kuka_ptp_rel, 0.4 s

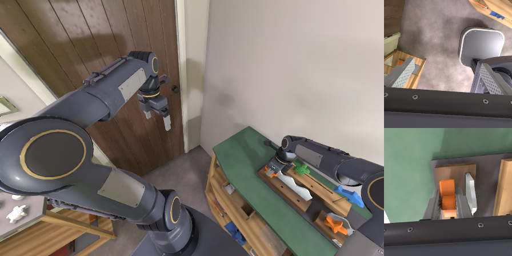R joints -20 48 -5 82 -18 57 -46, 530 -76 69, 0 0 -100, 96 -29 0, 22. L joints 31 -14 7 93 -17 93 -26, 270 412 334, 0 0 -100, 0 -100 0, 110. Torso joints 530. Base. Camera 37 51 687, 57 44 -70, 61 -79 0

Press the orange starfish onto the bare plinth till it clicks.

R: PTP_REL {A1 0.30, A2 0.80, A3 -0.06, A4 0.23, A5 -0.14, A6 -1.07, A7 0.07}
R: GRIP(0.3)
L: PTP_REL {A1 -0.01, A2 0.05, A3 0.03, A4 -0.03, A5 -0.01, A6 0.00, A7 0.04}
